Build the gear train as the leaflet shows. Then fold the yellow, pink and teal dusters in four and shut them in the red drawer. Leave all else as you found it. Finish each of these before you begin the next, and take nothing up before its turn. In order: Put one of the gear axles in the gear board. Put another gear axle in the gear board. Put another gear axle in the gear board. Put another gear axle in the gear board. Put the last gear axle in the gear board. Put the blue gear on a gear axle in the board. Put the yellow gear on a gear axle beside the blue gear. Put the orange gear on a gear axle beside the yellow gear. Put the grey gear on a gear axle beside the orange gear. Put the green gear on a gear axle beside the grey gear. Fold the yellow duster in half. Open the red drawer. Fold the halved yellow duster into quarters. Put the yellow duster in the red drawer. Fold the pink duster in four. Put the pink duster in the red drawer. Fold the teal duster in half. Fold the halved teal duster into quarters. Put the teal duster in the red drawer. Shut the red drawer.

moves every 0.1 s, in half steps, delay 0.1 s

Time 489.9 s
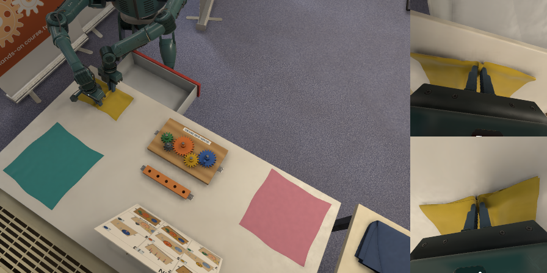C564 R384789425501600502413500549006e345723488 L397789445488597479587500451008e467719494

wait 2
R498502498 L500502500
R498500498 L500498500
R498494498 L500494500
R498488500 L500488500
R500482500 L500484500
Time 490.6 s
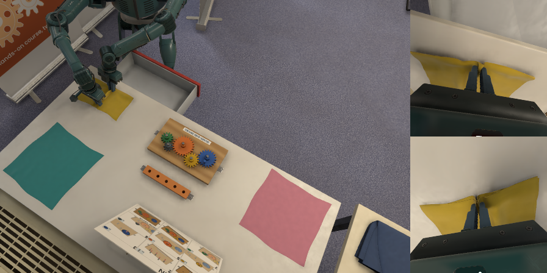C564 R384789425501600502413500549006e345723488 L397788445488597480587500451008e467719494

R500480500 L500480500
R500478500 L500478500
R500478500 L500478500
R500478500 L500478500
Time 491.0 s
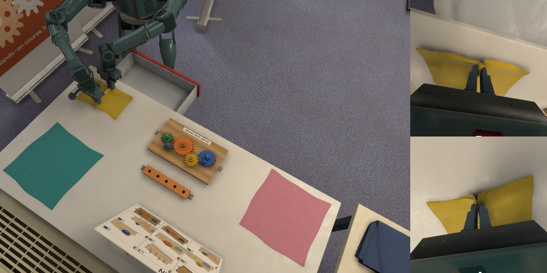C564 R384785425501600502413500549006e345721488 L397784445488597480587500451008e467717494

R500478498 L500478500
R500478500 L500478500
R500478500 L500478500
R500480500 L500480500
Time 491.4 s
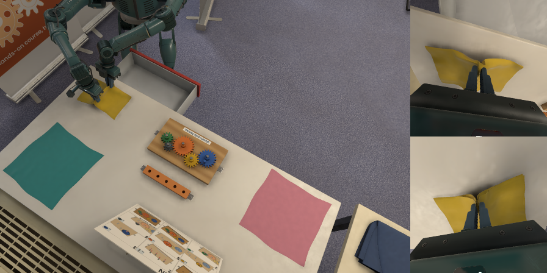C564 R384780425501600502413500549006e345719489 L397779445488597480587500451008e467715495

R500480500 L500480500
R500482500 L500482500
R500484500 L500484500
R500490500 L500490500
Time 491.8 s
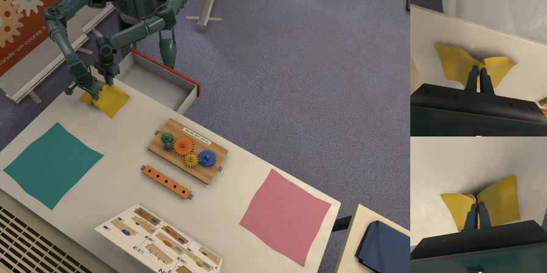C564 R384776425501600502413500550006e345717489 L397775445488597480587500451008e467713495

R500494500 L500494502
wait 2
R500500500
hold
L500500500
R500496500 L500496500
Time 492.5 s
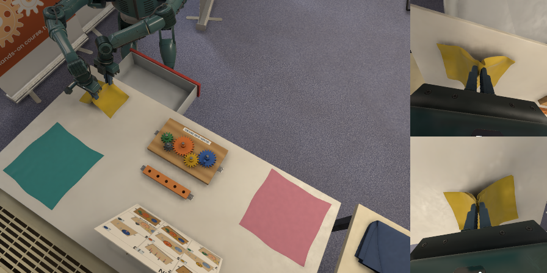C564 R384775425501600502413500550006e345717489 L397774445488597480587500451008e467712495

R500492500 L500492500e498488504
R500484500 L500484500
R500476500 L500476500
R500470498 L500470500
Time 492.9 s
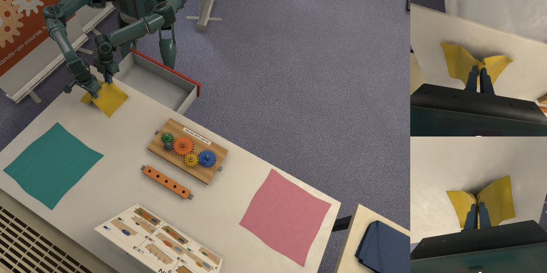C564 R384772425501600502413500550006e345716489 L397771445488597480587500451008e467711496

R500464498 L500466500
R500464500 L500464502
R500464500 L500464500
R500464500 L502464500
